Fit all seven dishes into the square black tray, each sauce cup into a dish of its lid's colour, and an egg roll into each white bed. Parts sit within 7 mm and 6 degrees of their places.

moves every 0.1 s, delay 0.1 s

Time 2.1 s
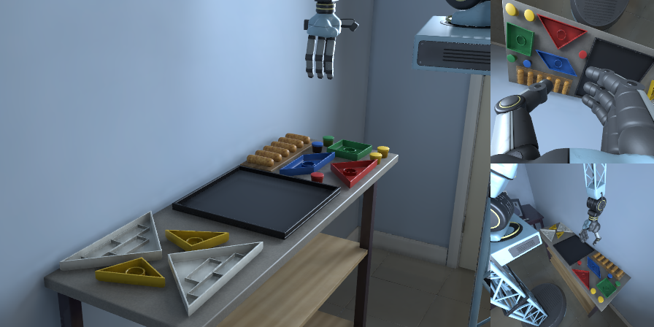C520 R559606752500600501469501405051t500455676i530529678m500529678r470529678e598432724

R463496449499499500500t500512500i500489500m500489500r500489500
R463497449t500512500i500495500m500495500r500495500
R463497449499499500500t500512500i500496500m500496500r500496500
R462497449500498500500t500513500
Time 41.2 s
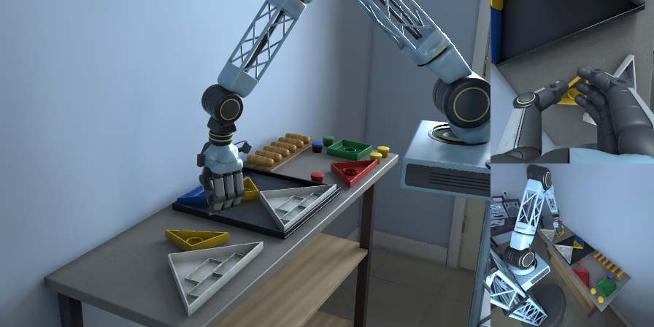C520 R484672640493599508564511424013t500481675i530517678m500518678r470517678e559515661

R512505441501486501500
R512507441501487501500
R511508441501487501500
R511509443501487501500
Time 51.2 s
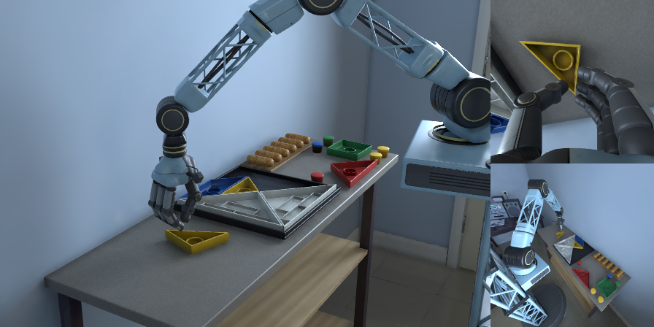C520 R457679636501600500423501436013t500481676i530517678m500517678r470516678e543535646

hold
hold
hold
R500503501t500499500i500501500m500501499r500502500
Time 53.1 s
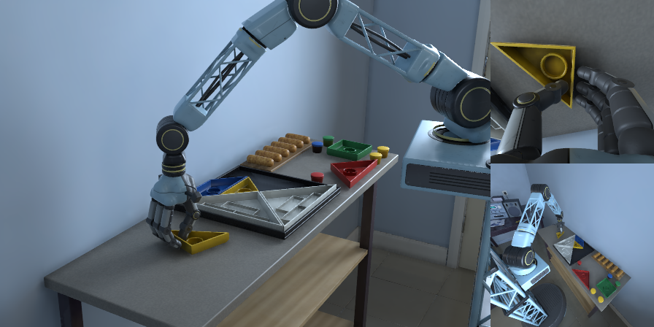C520 R456691636500600500423500436010t500482676i530516678m500516678r470517678e539542646

Rt500505500i500496500m500495500r500495500
Rt500505500i500496500m500495500
Rt500505500i500495500m500495500r500495500
Rt500499500i500495500m500499500r500495500
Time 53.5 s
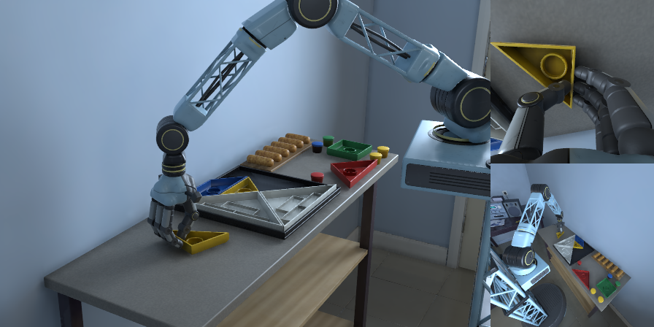C520 R456691636500600500423500436001t500487676i530511678m500511679r470512678e539542646

Rt500505498i500498499m500496498r500498499
Rt500515493i500494497m500491496r500494497
Rt500526487i500489495m500487494r500490495
Rt500527485i500487494m500486493r500487494
R500499500m500485493
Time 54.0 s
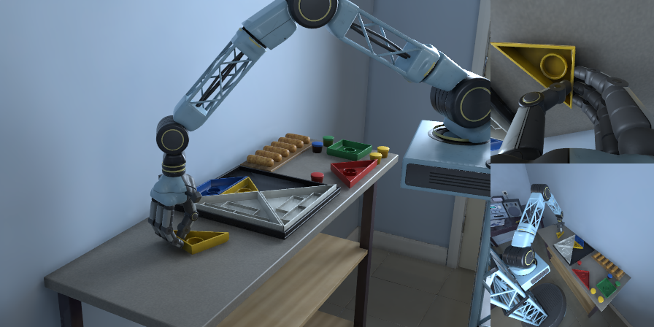C520 R456691636500600500423500436000t500489676i530510678m500510678r470510678e539542646

R500496500i500486494
R500491500r500487494
R500482501
R501475501
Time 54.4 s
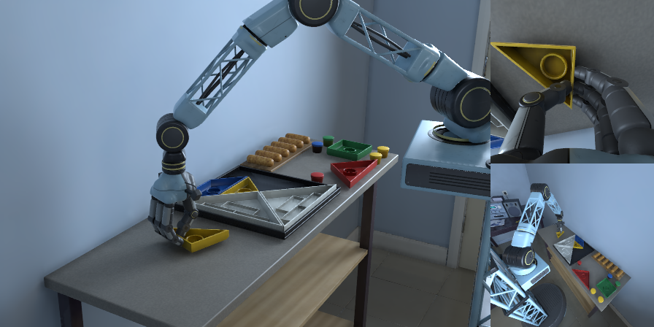C520 R456687636500600500423500436000t500489675i530510678m500510678r470510677e540540646

R504471505
R509471510500501499500
R517475520500503499500
R525482529500504500500
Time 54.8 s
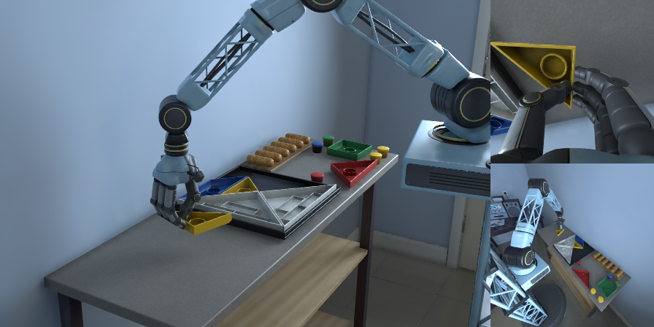C520 R460676640500600500422500438000t500489675i530510678m500510678r470510677e546530649

R533488538500505500500
R539493543500506499500
R541495546500507499500
R541496546500506499500e519479519
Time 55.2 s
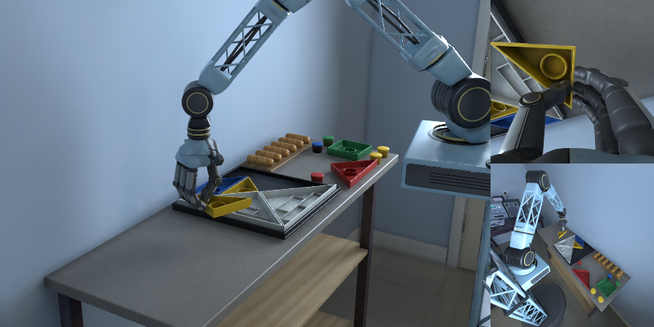C520 R475672658499600500416499445000t500489675i530510678m500510678r470510677e555519658

R542497547500506499500e519481519
R542498547500506499500e518482521
R541498546500507499500
R541499546500507499500
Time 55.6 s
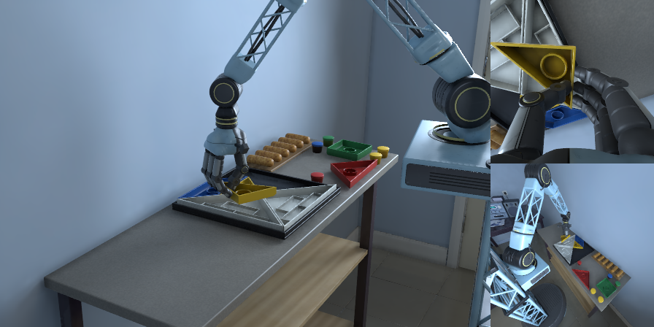C520 R493671679499600499412499453000t500489675i530510678m500510678r470510677e563511667

R542500546500506499500
R542501547500506499500
R541501547500506499500
R541502546500506499500
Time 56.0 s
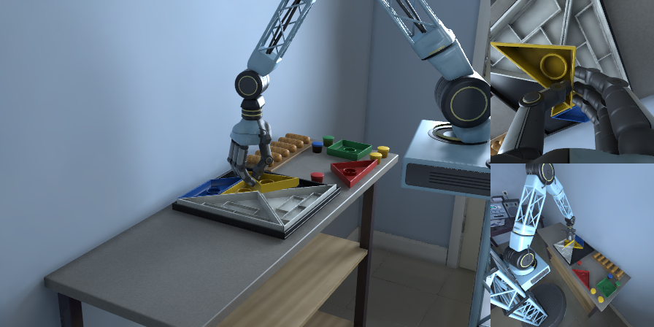C520 R510672699500600499408499461000t500489675i530510678m500510678r470510677e570506679

R541503546501506499500
R541504546501507499500
R541505545500507500500
R539506544500506500500
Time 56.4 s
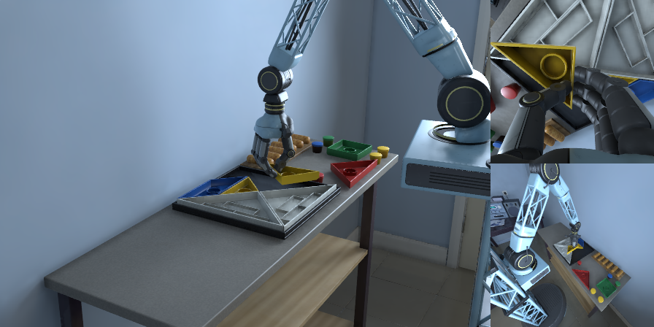C520 R528674719500600500404499471000t500489675i530510678m500510678r470510677e577504691

R533507538500505499500
R526508528500504499500e504503517
R516507518
R509505510
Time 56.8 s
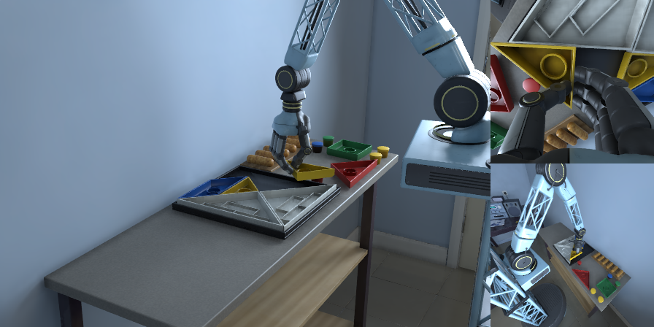C520 R539677732499600499403499476000t500489675i530510678m500510678r470510677e580505700

R504503504
hold
hold
hold
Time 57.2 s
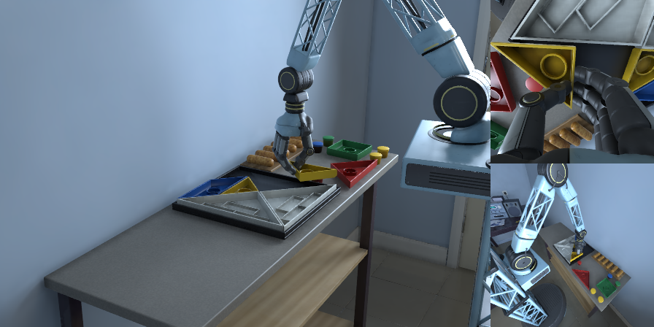C520 R540678733500600500403500476000t500489675i530510678m500510678r470510677e579505701

R500504500
R501509500
R501515500500500501500
R501518500
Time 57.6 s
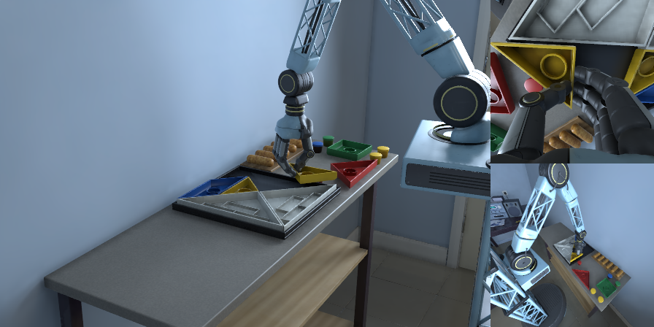C520 R540682733499600500403499476000t500489675i530510678m500510678r470510677e577507703

R501518500500500501500
R500515499
R500510500
R501506500
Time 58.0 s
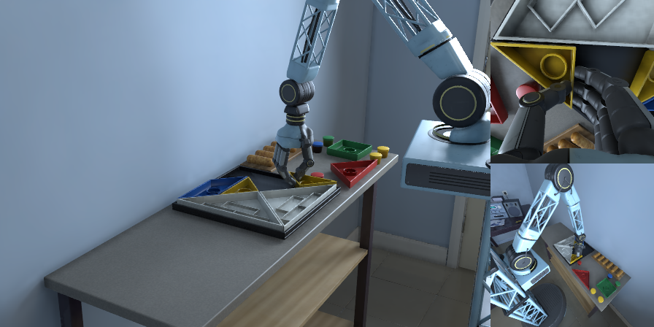C520 R540688733499600500403499476000t500489675i530510678m500510678r470510677e574512707

hold
R500501500
hold
R500500500
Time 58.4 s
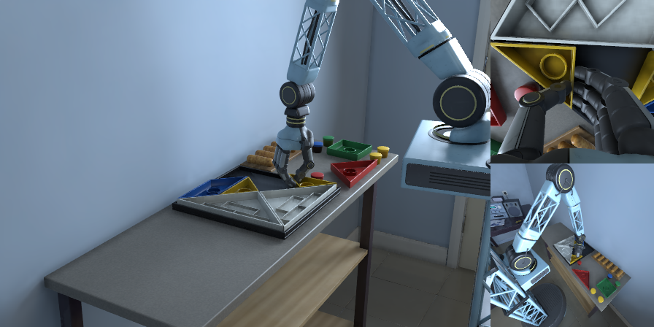C520 R540689733498600500403498476000t500489675i530510678m500510678r470510677e573512708

Rt500519490i500489495m500489495r500490496
Rt500507498i500496499m500496499r500497499
Rt500499500i500501500m500501500r500501500
hold
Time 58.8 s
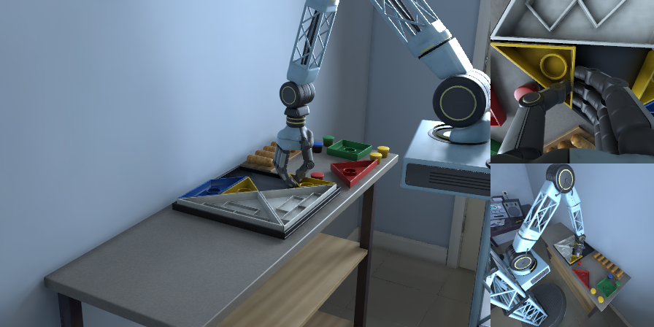C520 R540689733498600500403498476000t500487676i530511678m500511678r470511678e574512708

Ri500501500m500501500r500501500
Rt500500499i500501500
Rt500498500i500503500m500503500r500503500
Rt500494500i500506500m500506500r500506500
Rt500493500i500505500
Rt500496500i500503500r500503500
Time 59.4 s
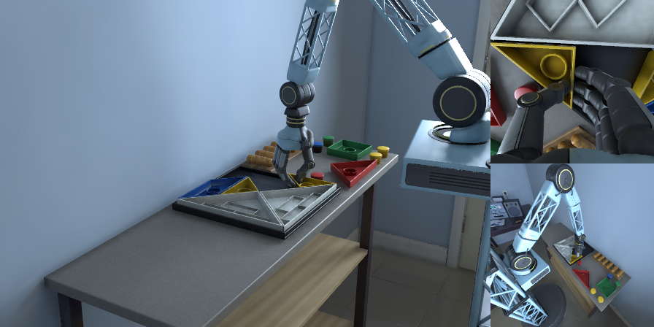C520 R540689733498600500403498476008t500483676i530515678m500515678r470515678e573512707

Rm500501500
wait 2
R500496500
R500491500
R501484501
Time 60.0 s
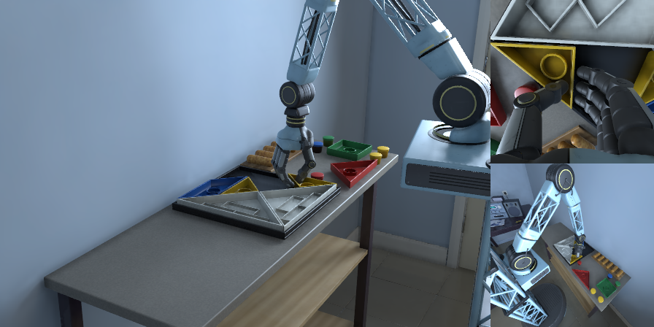C520 R540688733498600500403498476013t500481676i530517678m500517678r470517678e574511707

R503478504500499500500
R508475512500497500500
R514476522500494500500
R523481534500491499500
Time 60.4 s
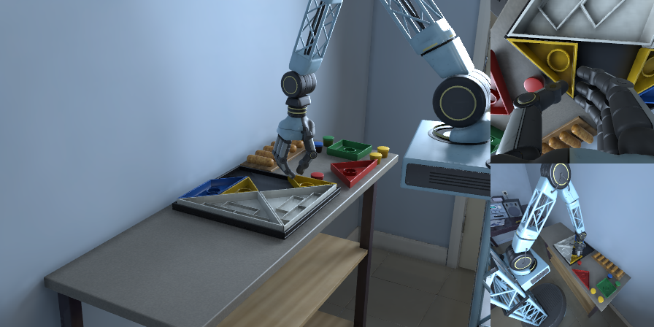C520 R543679736498600500404498473013t500481676i530517678m500517678r470517678e583504705

R530486544500488499500
R534490550500486499500e526497524
R536493553500485499500
R536497554501485499500
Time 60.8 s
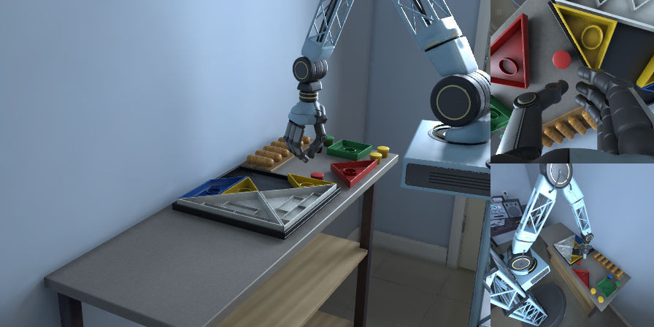C520 R556673756499600500410499456013t500481676i530517678m500517678r470517678e595503716

R537500554501486499500
R537503553501486498500
R536505553501485498500
R536508553501485499500
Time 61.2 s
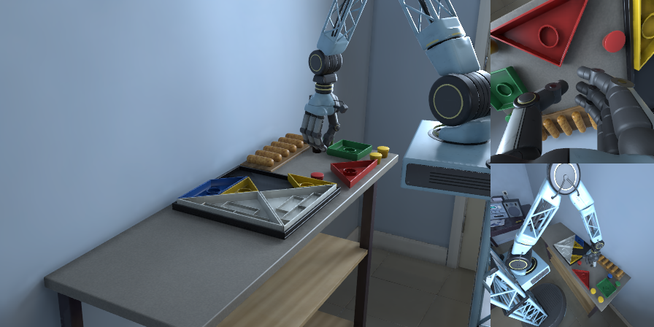C520 R571673779501600501422501437013t500481676i530517678m500517678r470517678e605507730

R536510552501486500500
R533511547501487499500
R527510540501489499500
R519508528501492500500
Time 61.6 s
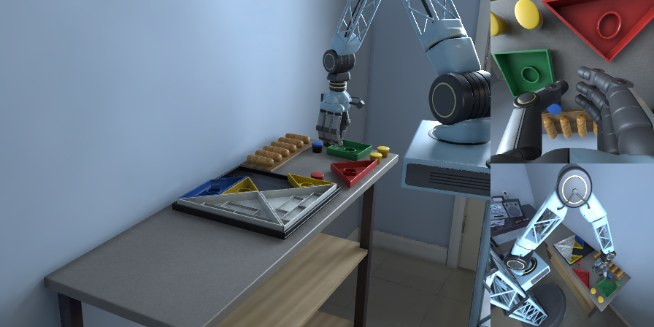C520 R585678801502600501437502422013t500481676i530517678m500517678r470517678e615513744

R512505518501495500500
R505502508
hold
hold
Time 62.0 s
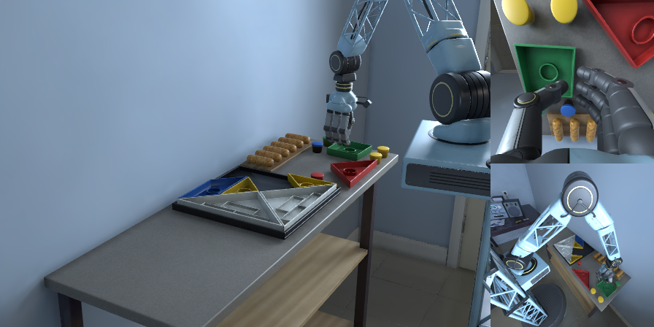C520 R590680807502600502442503418013t500481676i530517678m500517678r470517678e617515747

hold
R500503499t500499500i500501500m500501500r500501500
R501508499
R502515499e493507506
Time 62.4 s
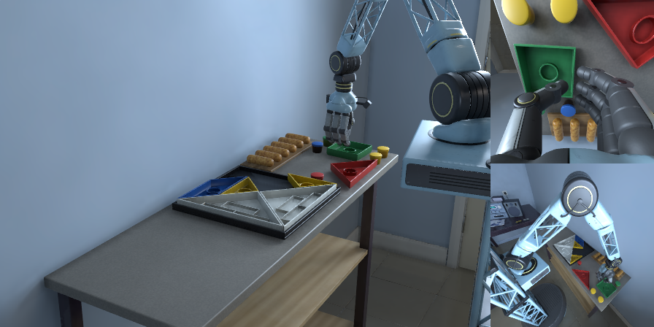C520 R590680807502600502442503418014t500480676i530517678m500518678r470517678e617516748

R502519499501500500500
R501520498
R501518498
R500512499
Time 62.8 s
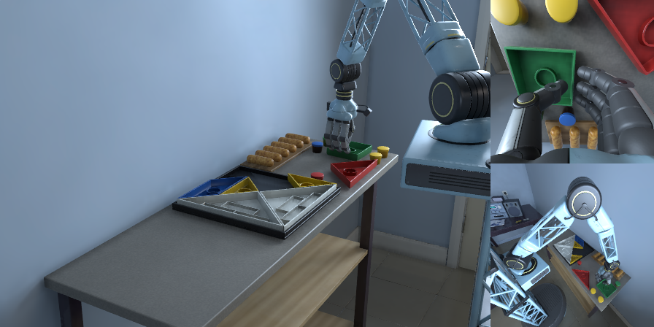C520 R591688807502600503442504419015t500480676i530518678m500518678r470518678e613521751

R500507500
hold
R500500500
hold
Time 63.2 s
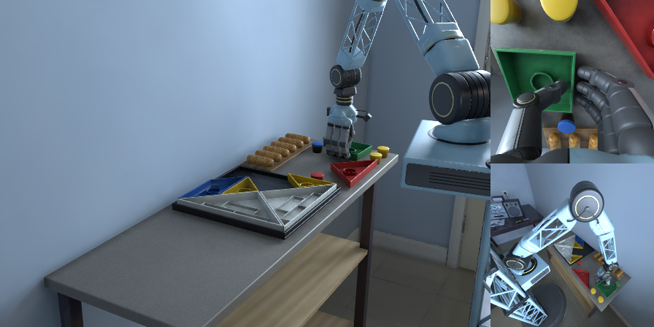C520 R591691807502600503442504419015t500480676i530518678m500518678r470518678e613522752

hold
Rt500504500i500496500m500496500r500497500
Rt500505500i500495500m500494500r500495500
Rt500505500i500495500
Rt500505500i500495500m500494500r500495500
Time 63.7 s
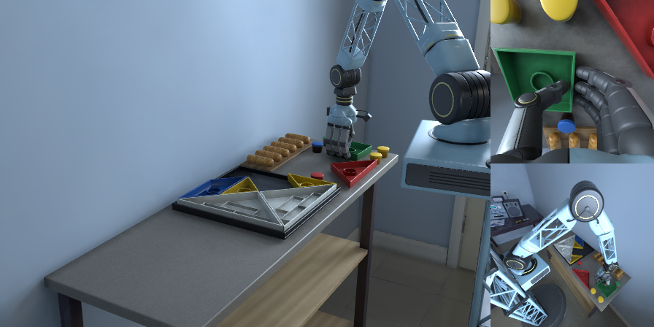C520 R591691807502600503442504419006t500484676i530514678m500514679r470514678e613522752

Rt500505500i500495500m500494500r500495500
Rt500505500i500495500m500494500r500495500
R500498500t500501500i500498500m500499499r500495500
R500495500t500510496i500495498m500494497r500496498
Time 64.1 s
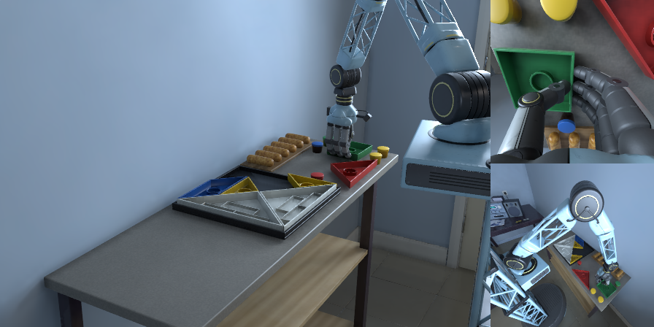C520 R591691807502600503442504419001t500486677i530510679m500510679r470510679e613522752

R500488500t500520490i500490495m500489494r500491495
R500480500t500528484i500486493m500485493r500487493
R498473498500502500500
R494470494500506500500i500486494m500485494
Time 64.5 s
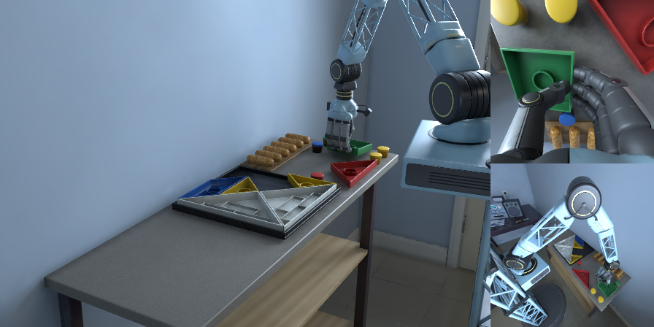C520 R590683806502600503441504419000t500488676i530509678m500509678r470509677e615517748

R487473487500513500500t500526486
R478479480500520499500
R470485474500526499500
R466491470500531499500
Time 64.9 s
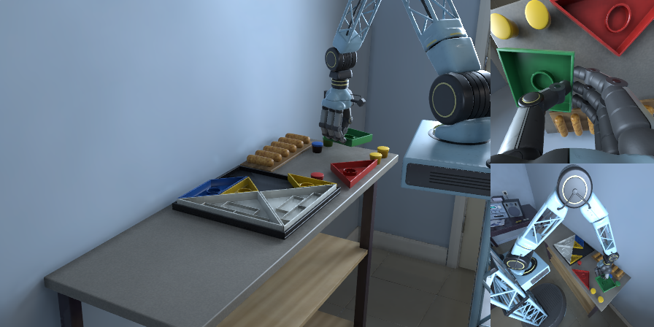C520 R582674798503600502421504438000t500488676i530509678m500509678r470509677e609510737

R465494468500533500500
R463496467500534500500
R462497467500534500500
R462498466500534499500
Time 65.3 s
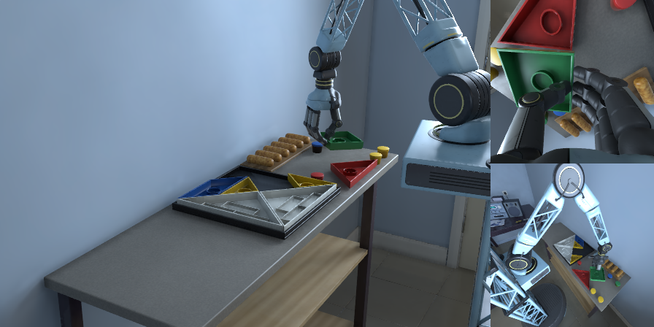C520 R566672784503600501401503484000t500488676i530509678m500509678r470509677e595508725

R463498466500535499500
R462499465500535499500e467502468
R462501465500536500500e467504468
R460502465500536500500
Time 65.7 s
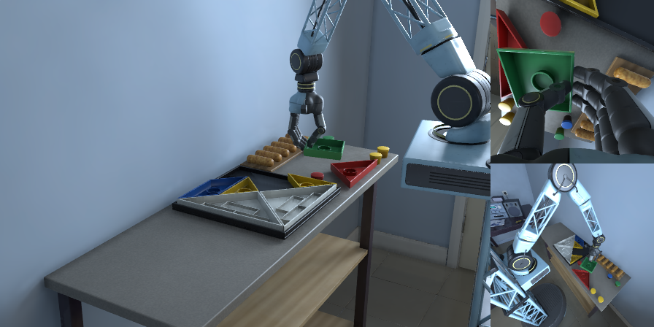C520 R550672769503600499407504537000t500488676i530509678m500509678r470509677e581509712

R460503464500537500500
R460504463500538500500
R459506462500538500500
R460507464500536500500
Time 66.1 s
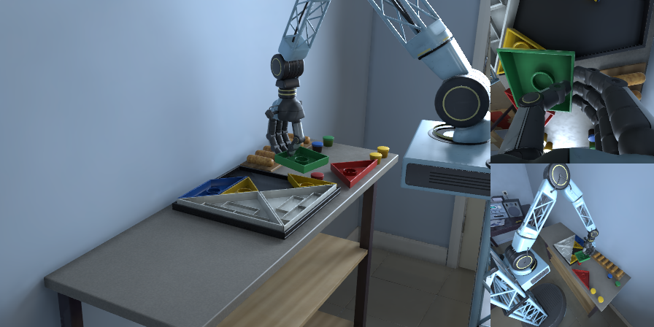C520 R532674753502600497441503581000t500488676i530509678m500509678r470509677e569512697

R467508470500531500500
R475507477500524500500
R485506486500515500500
R493505493500507500500
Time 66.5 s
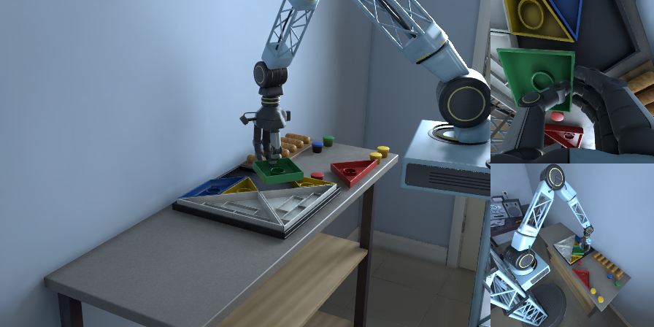C520 R521677742501600497474503597000t500488676i530509678m500509678r470509677e560516687

R497503498
R499500499499500501500
R500499500
hold
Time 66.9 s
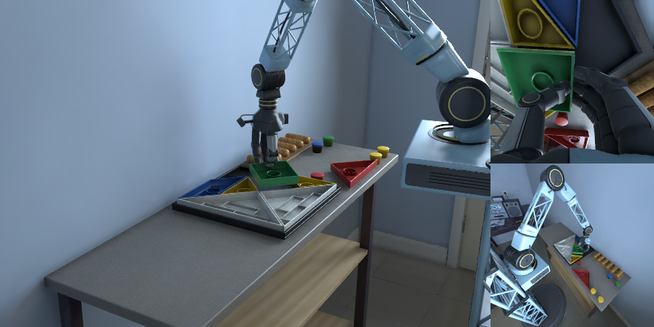C520 R520678742501600497476503597000t500488676i530509678m500509678r470509677e560516687

hold
R500504500499501500500
R501509501498501499500
R501515502496501499500
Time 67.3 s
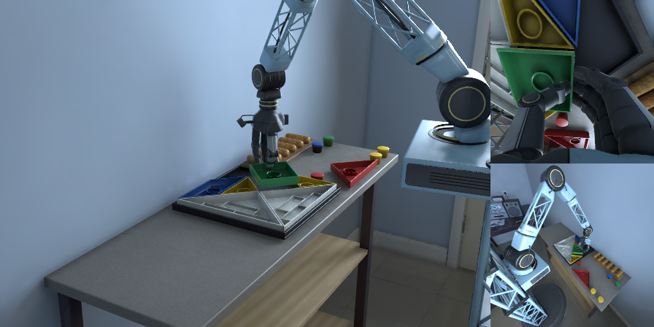C520 R521680742501600496477505597000t500488676i530509678m500509678r470509677e559518689

R500518501496500500500
R500517501497500500500
R501515501
R500510500
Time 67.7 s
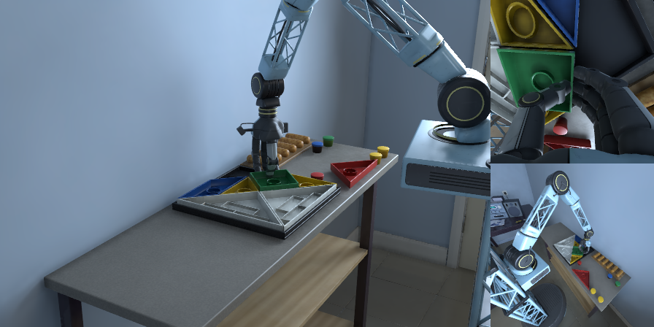C520 R521687742502600491477509597000t500488676i530509678m500509678r470509677e556523694

R500506500
hold
hold
hold
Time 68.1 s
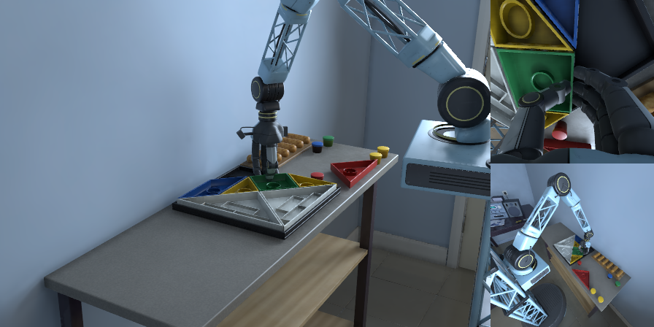C520 R521689742501600492477509597000t500487676i530509678m500509678r470510678e555524695

R500500500t500520490i500490496m500489496r500490496
Rt500507497i500496499m500496499r500497499
Rt500499500i500501500m500501500r500501500
hold
Ri500501500m500501500r500501500
Rt500500499i500501500m500501500r500501500
Rt500498500i500503500m500503500r500503500
Rt500494500i500507500m500507500r500506500
Rt500494500
Rt500497500i500504500m500504500r500503500
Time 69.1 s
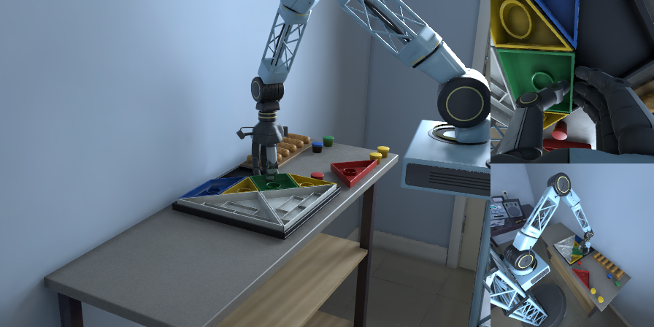C520 R520689742502600491477509597011t500481676i530516678m500516678r470516678e555524695

hold
R501496500
R501492500
R501485500e505492492
